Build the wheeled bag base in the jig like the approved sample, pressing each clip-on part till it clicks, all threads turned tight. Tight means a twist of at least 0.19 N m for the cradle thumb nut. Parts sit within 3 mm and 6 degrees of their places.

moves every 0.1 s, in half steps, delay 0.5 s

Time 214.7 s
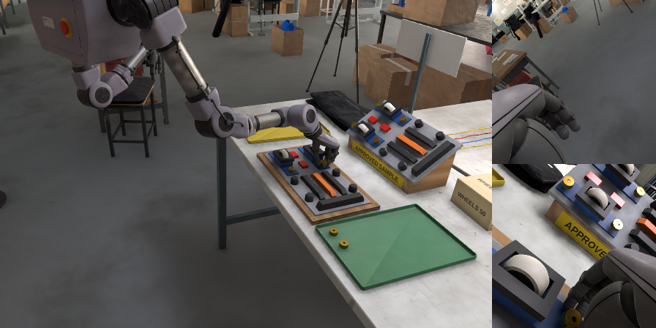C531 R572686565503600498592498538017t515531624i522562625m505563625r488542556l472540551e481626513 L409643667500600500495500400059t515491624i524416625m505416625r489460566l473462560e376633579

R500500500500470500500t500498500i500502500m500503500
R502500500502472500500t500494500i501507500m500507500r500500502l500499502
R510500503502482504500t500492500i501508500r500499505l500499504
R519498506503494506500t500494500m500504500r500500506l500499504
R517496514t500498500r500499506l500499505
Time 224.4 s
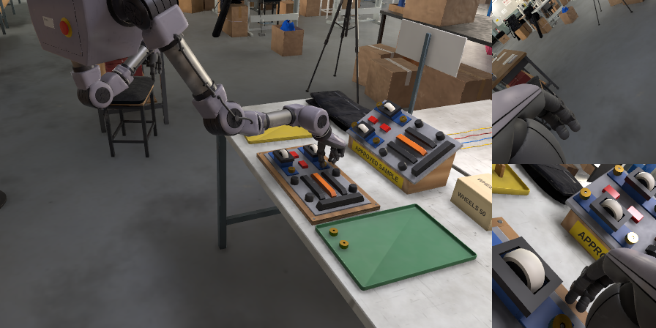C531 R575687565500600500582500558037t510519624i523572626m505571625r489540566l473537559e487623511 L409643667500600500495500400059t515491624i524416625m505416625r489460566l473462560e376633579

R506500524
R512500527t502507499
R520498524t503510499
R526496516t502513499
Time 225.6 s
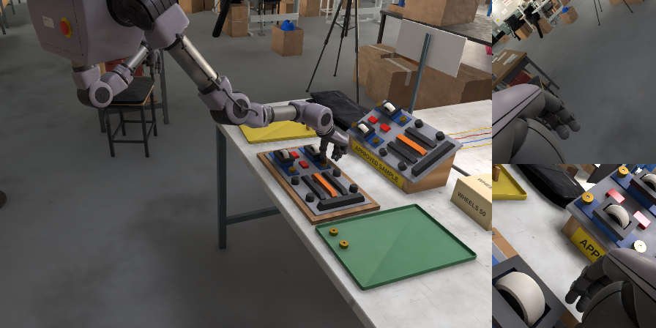C531 R581687571500600500582500558029t518528624i523572626m505571625r489540566l473537559e491619520 L409643668500600500495500400059t515491624i524416625m505416625r489460566l473462560e376633579

R471506495t500486503
R472506507t502484503
R473506511500498502500t504483503
R472506503500492502500t507485502
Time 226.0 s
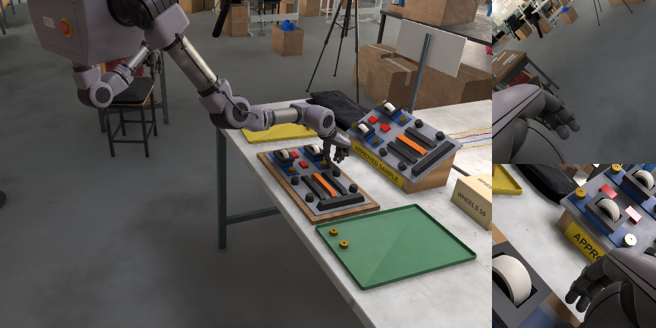C531 R580687566500600500582500558022t514534622i523572626m505571625r489540566l473537559e491620515 L410643668500600500495500400059t515491624i524416625m505416625r489460566l473462560e376633579

R482500496500486500500t506494500
R493496493500482500500t501503500
R498498496500484500500t499506499
hold
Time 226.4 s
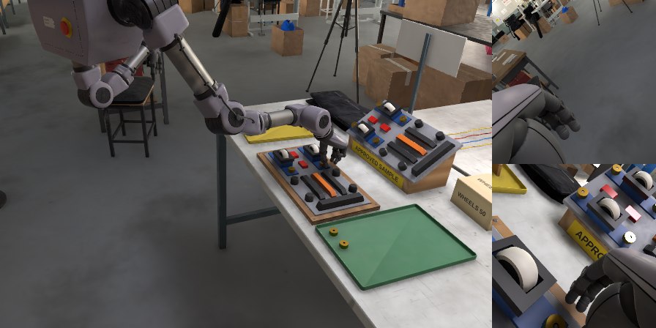C531 R577687564500600500581500558032t509524624i523572626m505571625r489540566l473537559e488622511 L410643667500600499495499400059t515491624i524416625m505416625r489460566l473462560e376633579

Rt499504500
Rt500502500
hold
hold
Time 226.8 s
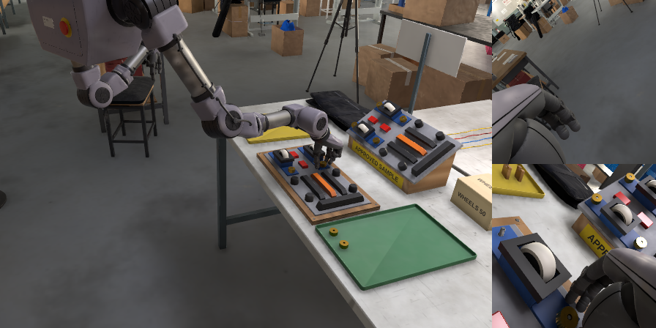C531 R573687564500600500575500567040t516517625i523572626m505571625r489540566l473537559e486623508 L409643667500600499495499400059t515491624i524416625m505416625r489460566l473462560e376633579

Rt500502500i500497500m500498500
R498498500t500505500i499494500m500495500
R498500500
Rt500505500i499494500m500495500
Rt500505500i499494500m500495500
Ri500499500m500495500
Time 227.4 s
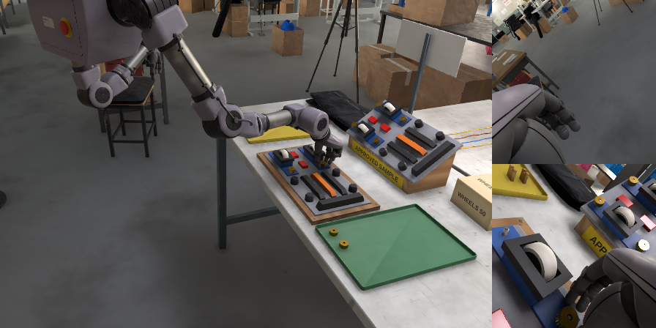C531 R573687564500600500573500568034t515522624i523572626m505571625r489540566l473537559e487623507 L409643667500600500495500400059t515491624i524416625m505416625r489460566l473462560e376633579

Rt500504500m500495500
Rt500501500i500497499m500499500
Rt501516495i499488497m500493497r500500499l500500499
R500502500500504500500t503528489i498482494m500487493r500500497l500500497
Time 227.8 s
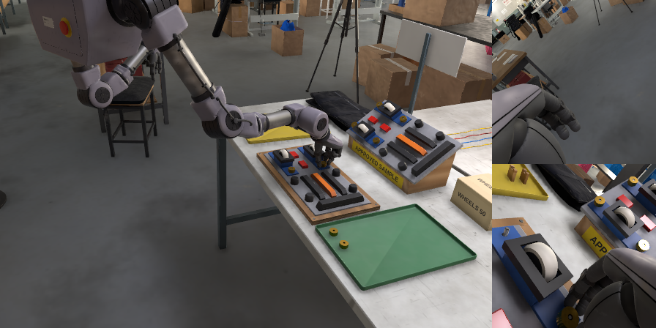C531 R573687564500600500573500568023t515528624i522566626m505566625r489540566l473537559e487623507 L409643667500600500495500400059t515491624i524416625m505416625r489460566l473462560e376633579

R498502500500526500500t503530487i498482494m500486493
R498502500500550500500t504530487i498481493m500486493r500500497
R500502500500562500500t504530487r500500497l500500498
R500500498500566500500t507534484i498479492m500483492l500500498
R500500498500568500500t509537482i498478492m500481491r500500497l500500498
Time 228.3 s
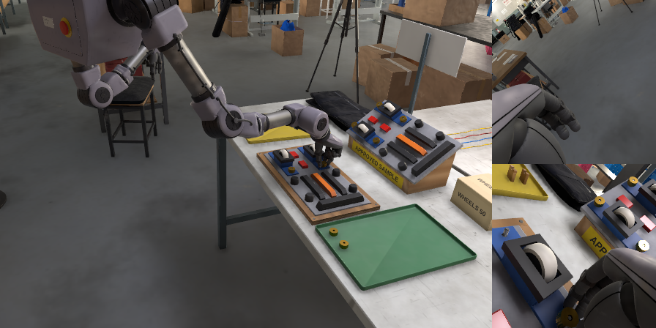C531 R573687564500600500574500568018t515531624i522564626m505562625r489540565l473537559e487623507 L409643667500600500495500400059t515491624i524416625m505416625r489460566l473462560e376633579

R500500498498566500500t510539480i498477491m500480490r500501497l500500498
R500500498498566500500t511539480l500501498
R500502500500562500500r500501498l500501498
R498500498500540500500t513539480r500501498l500501498
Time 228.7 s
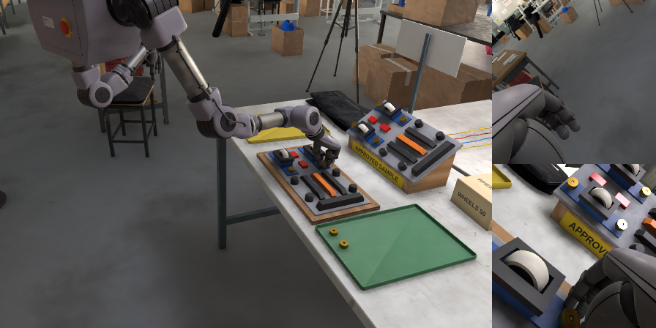C531 R572687564500600500593500537016t512532624i522563625m505562625r489540561l473537556e483625511 L409643668500600500495500400059t515491624i524416625m505416625r489460566l473462560e376633579

R498500498498516500500
R498502496498506502500t515540479m500479489r500501499l500501499
R498500498500500500500
hold
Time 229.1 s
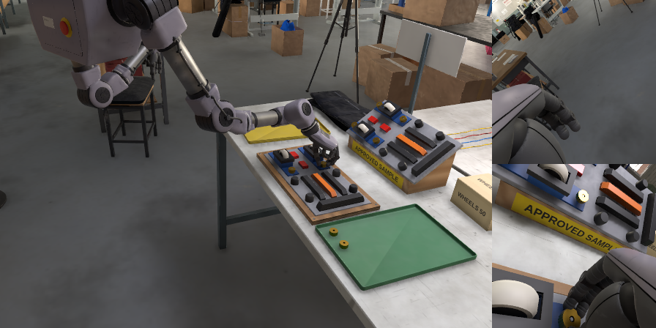C531 R573687564500600501599500489015t509532624i522562626m505563625r488541558l473538553e481625520 L409643668500600500495500400059t515491624i524416625m505416625r489460566l473462560e376633579

hold
Rt516540479r500501499l500501499
hold
Rt515536483i498480492m500481491
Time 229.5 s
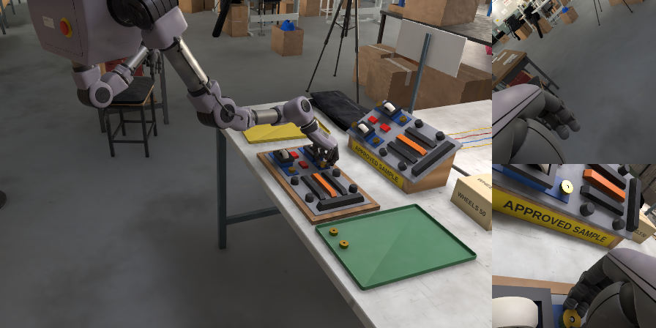C531 R573687565501600500597500477015t509532624i522561625m505563625r488542556l473539552e481624525 L410643668500600500495500400059t515491624i524416625m505416625r489460566l473462560e376633579

R500500500t506518494i499491497m500491496
R502500502t498500500i500499500m500501500r500499501l500499501
Rt498500500i500501500
R500498502t499500500m500501500
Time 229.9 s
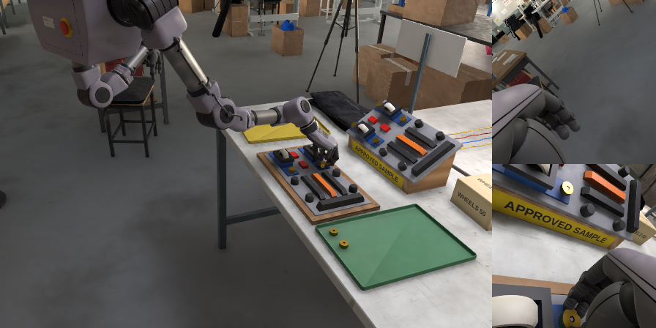C531 R573687564501600500598499478015t510532624i522562626m505562625r488543556l472540551e481624525 L409643667500600500495500400059t515491624i524416625m505416625r489460566l473462560e376633579

R500490500i500501500m500501500
R500476500t501499500i500502500m500502500
R500460482500506500500t502495499i501505499m500505499r500500501l500500501
R500450458500512500500t504498500i500502500m500502500r500499505l500499504
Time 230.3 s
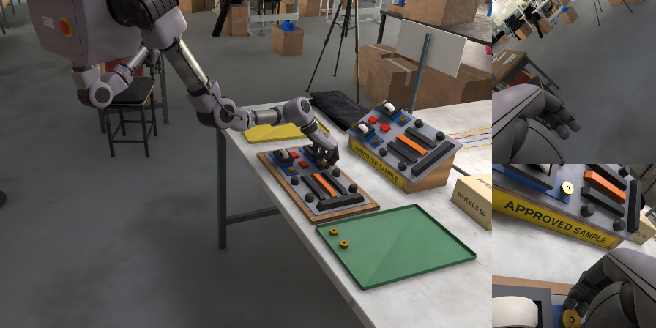C531 R573687565501600500598499478018t509530624i522562626m505564625r488543556l472540551e481624525 L409643667500600500495500400059t515491624i524416625m505416625r489460566l473462560e376633579

R498454430500516500500t504498500i500503500m500503500r500498506l500499505
R498466414500518502500t503496500i500504500m500505500r500498507l500499505
R497476404498520502500t502496500m500504500r500499505l500499504
R499482402498520500500m500502500
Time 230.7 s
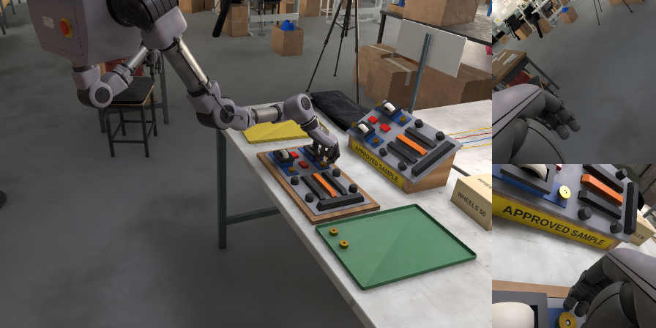C531 R573683564501600501597499477021t509529624i522564626m505566625r488542556l472539552e481624524 L409643667500600500495500400059t515491624i524416625m505416625r489460566l473462560e376633579

R497488402500520500500m500499500r500500502l500500502
R497492400500520502500t501500500l500500501
R497494398498520502500
R497494400498520500500
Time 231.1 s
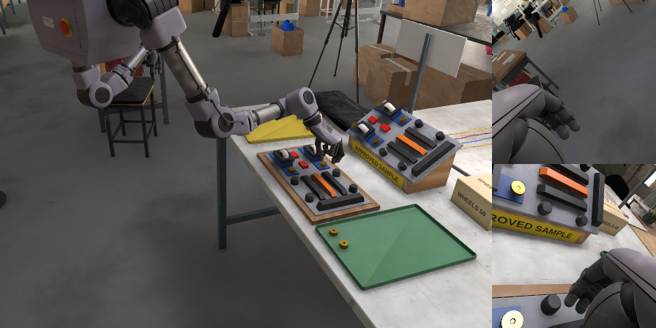C531 R573674548501600501594500465030t514525624i522569625m505571625r489540563l473538557e481626512 L409643667500600499495499400059t515491624i524416625m505416625r489460566l473462560e376633579

R497496400500520500500
R497498398500520502500
R499498398500520502500
R499500398500520500500
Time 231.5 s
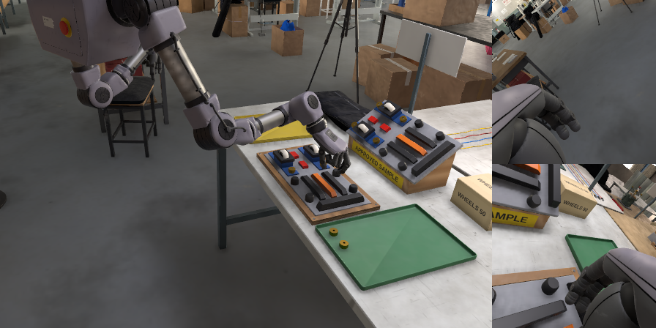C531 R572672527500600500587500451033t515523624i523571625m505571625r489540566l473538559e482624493 L409643667500600499495499400059t515491624i524416625m505416625r489460566l473462560e376633579

R497504400500520500500
R497506400498520502500
R497508402498520500500
R497514400500522500500
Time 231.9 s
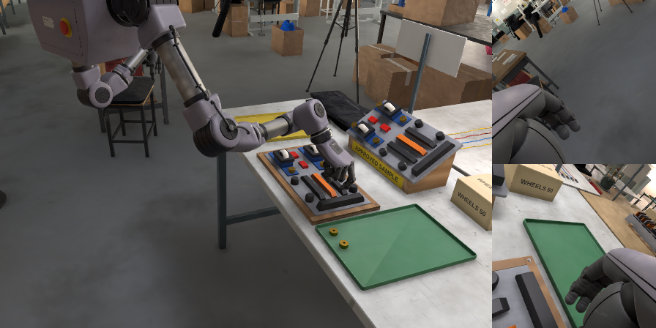C531 R572671505500600500579500439033t515523624i523571625m505571625r489540566l473538559e484617474 L409643667500600499495499400059t515491624i524416625m505416625r489460566l473462560e376633579

R496524412500518500500
R497532426500516500500
R498534454500512502500
R498530482
